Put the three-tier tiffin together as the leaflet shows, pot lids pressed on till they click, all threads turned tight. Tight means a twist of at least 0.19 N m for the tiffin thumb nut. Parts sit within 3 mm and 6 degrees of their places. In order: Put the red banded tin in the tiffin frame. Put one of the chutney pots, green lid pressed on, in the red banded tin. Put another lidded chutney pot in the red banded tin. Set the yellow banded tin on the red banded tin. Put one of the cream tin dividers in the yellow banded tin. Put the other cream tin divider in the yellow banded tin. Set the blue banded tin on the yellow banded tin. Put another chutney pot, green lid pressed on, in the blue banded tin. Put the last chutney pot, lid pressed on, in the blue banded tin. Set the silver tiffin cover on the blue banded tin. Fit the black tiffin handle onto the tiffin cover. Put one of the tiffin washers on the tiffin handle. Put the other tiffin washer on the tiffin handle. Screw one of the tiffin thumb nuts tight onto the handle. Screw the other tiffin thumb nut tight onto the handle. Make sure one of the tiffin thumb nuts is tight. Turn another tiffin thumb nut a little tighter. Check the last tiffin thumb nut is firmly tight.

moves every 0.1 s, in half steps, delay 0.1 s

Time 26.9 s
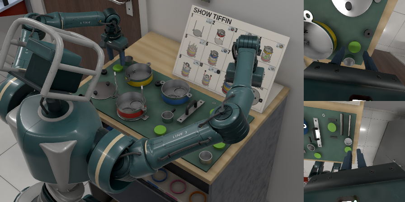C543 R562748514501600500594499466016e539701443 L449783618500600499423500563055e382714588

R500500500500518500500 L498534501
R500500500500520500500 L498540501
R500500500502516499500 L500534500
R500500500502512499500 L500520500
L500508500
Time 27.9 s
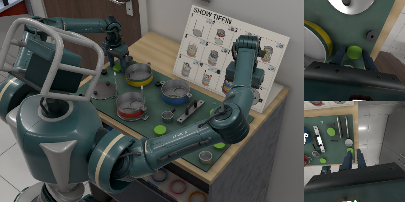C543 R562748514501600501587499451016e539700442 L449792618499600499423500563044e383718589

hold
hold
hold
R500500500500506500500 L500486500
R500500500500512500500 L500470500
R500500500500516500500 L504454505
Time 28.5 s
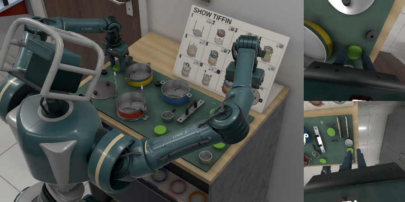C543 R562748514501600500585499448016e539700442 L449790618500600499423500563043e382716588

R500500500501520502500 L512448511
R501500502501518502500 L531458531
R501502502500512500500 L548474548
L555484553
R500500500 L550486550
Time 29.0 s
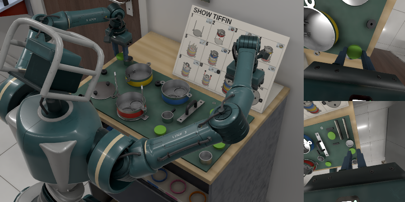C543 R562748514501600501577500436016e539700442 L457780626499600499423500563043e396717587

L538488536
L524494522
L509498511
hold
hold
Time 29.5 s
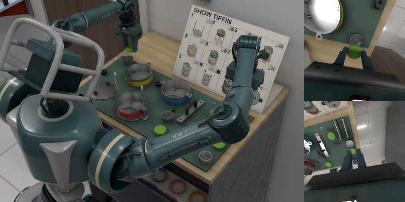C543 R562748514501600501577500436016e539700442 L464778633499600499423500563043e408720584

hold
hold
L496508495
L490518488
L482528481500502500500e463492513
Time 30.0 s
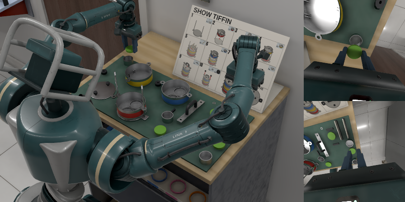C543 R562748514501600501577500436016e539700442 L463779632499600500423500563043e405719585

L480536480
L487534485
L495526494
L499520498
L500518500
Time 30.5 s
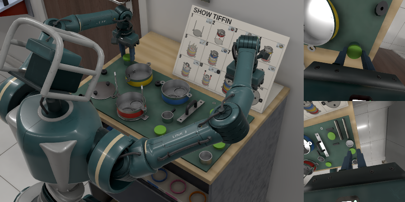C543 R562748514501600501577500436016e539700442 L460787629500600500423500564043e399720587

L500520500
L500524500
L500526500
hold
hold
L500496500
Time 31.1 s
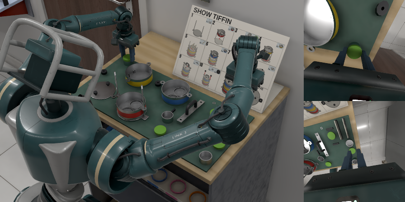C543 R562748513501600501577500436016e539700442 L460787629500600500423500564043e399720587

L500468500500500500500
L501436502
L499424498500500500500
L499442498
L500466500
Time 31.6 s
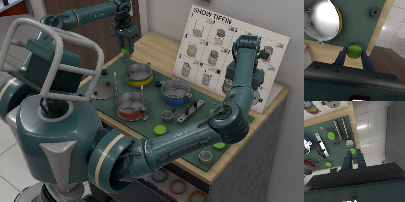C543 R562748514501600501577500436016e539700442 L460773629500600500423500564043e399714586

L501484502
hold
hold
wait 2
L500494487
L500484469
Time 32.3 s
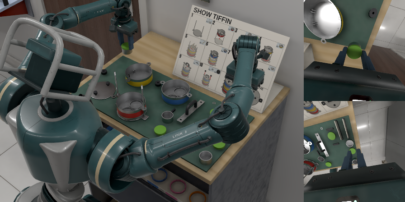C543 R562748514501600501577500436016e539700442 L460771629500600500423500564043e398713585

L500470445e471466496
L501462423e465458493
L500458411
L501456408
L501456408
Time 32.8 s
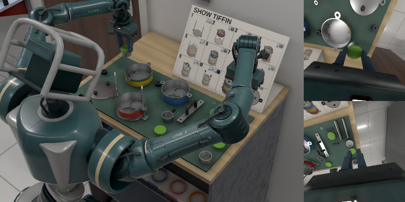C543 R562748514501600501577500436016e539700442 L460761608500600501423499564043e389703584

L499456406
L499456406
L501454408e493462482
L501454408e496462480
L501456408e500466479
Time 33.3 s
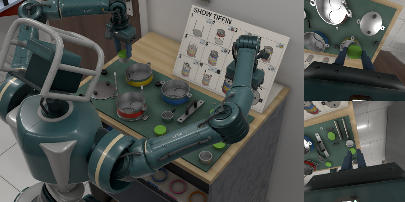C543 R562748514501600501577500436016e539700442 L461748583500600500423499564043e386694579

L502460412e503470479
L503462419e507470481
R500500500 L501478433e507478486
L500498445e505488490
L501520455e506496495
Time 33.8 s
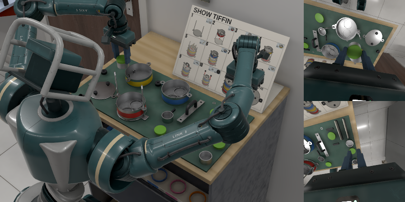C543 R562748514501600501577500436016e539700442 L461741562499600500423499564043e387687575

L502536459e507502499
L499558459e512508505
L499576456e519512507
L500586460e525516508
L500590466e528522508
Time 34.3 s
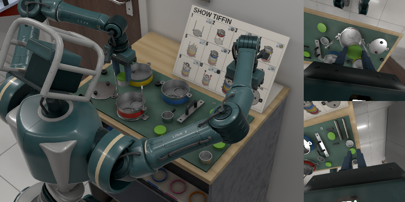C543 R562748514501600501577500436016e539700442 L461756552499600500423499564043e392689576

L501584476e526524509
L501574489499500498500e522524510
L500552497e515518508
L500532500e510512505
L500514500e504506502
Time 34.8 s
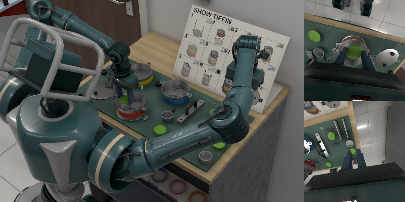C543 R562748514501600501577500436016e539700442 L461775547500600500423500564043e398695578

L500504500e500502500
hold
hold
hold
L500508500
L500520500
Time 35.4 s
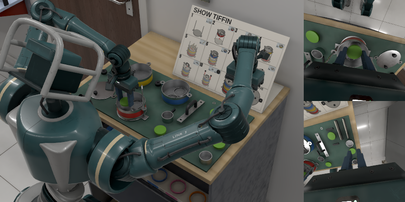C543 R562748514501600501577500436016e539700442 L461777547500600500423500564043e398695578

L498528501
L498530501
L500524500
L500514500
L500506500
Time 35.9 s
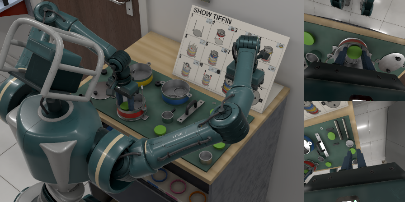C543 R562748514501600501577500436016e539700442 L461783548500600500423500564043e400698579

hold
hold
L500502500498500501510
L500502500498500501506
hold
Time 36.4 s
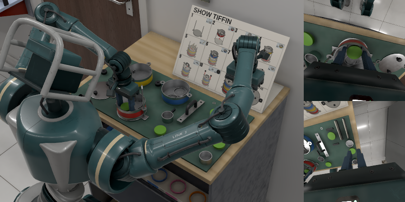C543 R562748514501600501577500436016e539700442 L461784547499600499423500564049e400698579

hold
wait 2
L500482500
L500462500
L502434499e481470490
L506414495e483462483
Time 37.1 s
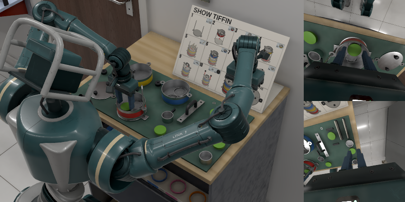C543 R562748514501600501577500436016e539700442 L461775547499600499423500564049e398695578

L529414478e511462473
L553428458500500500506
L569444445
L572456442
L564470449
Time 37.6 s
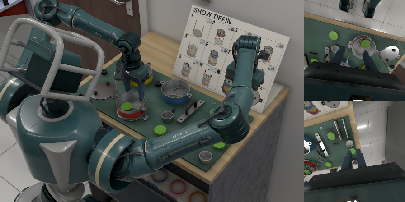C543 R562748514501600501577500436016e539700442 L476757537499600499423500564055e409688569

L555484456e556494461
L543512467e547502468
L535540473e543514479
L530570477e545528488
L529590478e549538490
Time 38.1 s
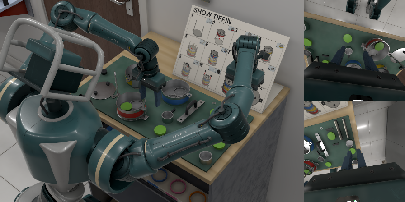C543 R562748514501600501577500436016e539700442 L487763528499600499423500564055e423690561

L526592481e546540490
L523580483
L515558487
L509534492
L503514497
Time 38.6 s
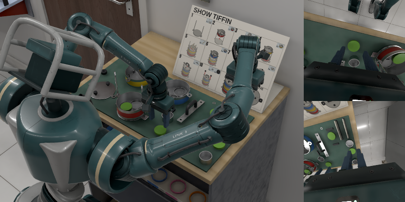C543 R562748514501600501577500436016e539700442 L493782523499600499423500564055e433699559

L500504500
hold
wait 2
L500510500
L500522500
L500534500
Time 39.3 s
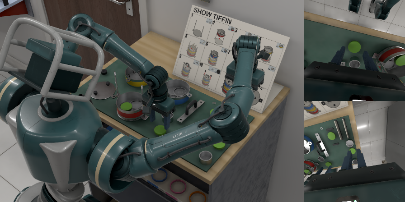C543 R562748514501600501577500436016e539700442 L493785524499600499423500564055e433700559

L500540500
L499532498
L500520500
L500510500
hold
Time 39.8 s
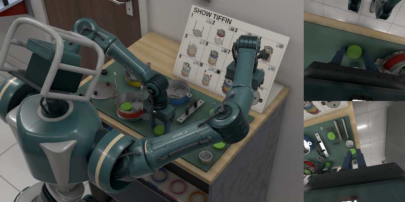C543 R562748514501600501577500436016e539700442 L492792523499600499423500564055e435704559

hold
L500500500500500500477
hold
hold
hold
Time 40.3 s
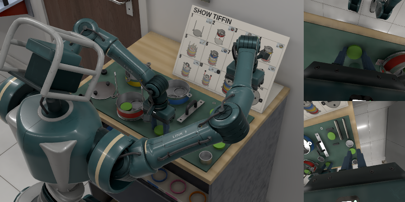C543 R562748514501600501577500436016e539700442 L492792523500600499423500564043e435704559

hold
hold
L500484500
L501468502
L505454509
L512450521e487478500
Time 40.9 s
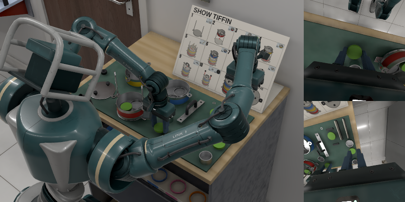C543 R562748514501600501577500436016e539700442 L493784525500600499423500564043e433702560

L525460542
L534474562
L540484569
L539486564
L527488548
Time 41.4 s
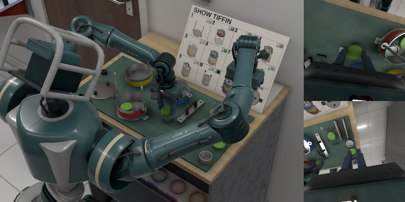C543 R562748514501600501577500436016e539700442 L502778541499600499423500564043e433704562

L516494528
L508498512
hold
hold
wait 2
L495508494
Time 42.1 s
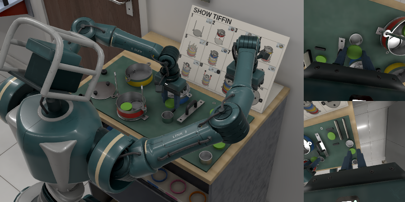C543 R562748514501600501577500436016e539700442 L504778543500600499423500564043e433705562

L488516486
L483528480
L481534477501500502500e500500497
L487532485e505502496
L496524495
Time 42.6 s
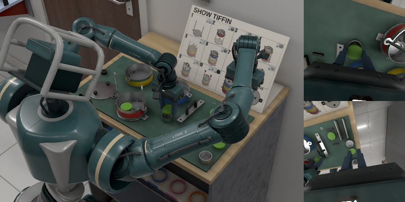C543 R562748514501600501577500436016e539700442 L500785539499600500423499564043e433705562

L500520500
L500518500
L500518500
L500524500
hold
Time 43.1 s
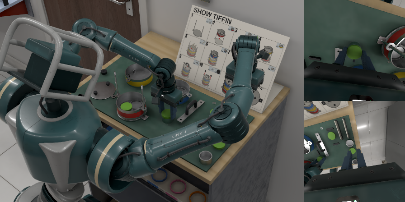C543 R562748514501600501577500436016e539700442 L500787539500600500423500564043e434706562

hold
hold
L500528500
L500530500
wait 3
L500534500
L500536500
hold
L500536500
hold
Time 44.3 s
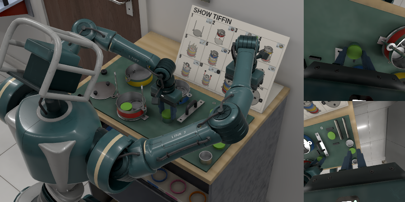C543 R562748514501600501577500436016e539700442 L500787539500600500423500564044e434707563

hold
hold
L500498500
L500466500
L500432500
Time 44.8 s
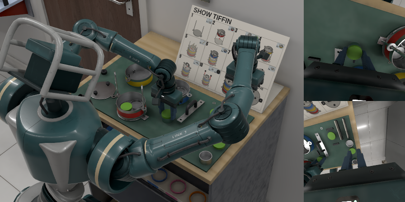C543 R563748514501600501577500436016e539700442 L500785539499600500423499564043e433706562

L499420498e485460492
L499438498
L500464500
L501484502
hold
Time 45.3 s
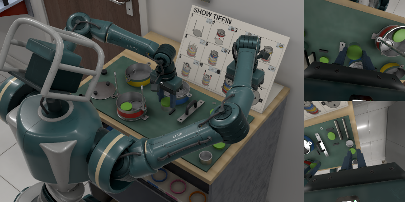C543 R562748514501600501577500436016e539700442 L500771539499600500423499564043e431699561

hold
hold
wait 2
L488498508
L473494518
L450490534
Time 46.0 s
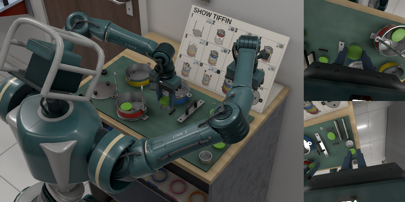C543 R562748514501600501577500436016e539700442 L497770541499600500423499564043e428698563

L431486545
L420484552e420476542
L418484551e416478537
L422490547e419488534
L431500545e429498531
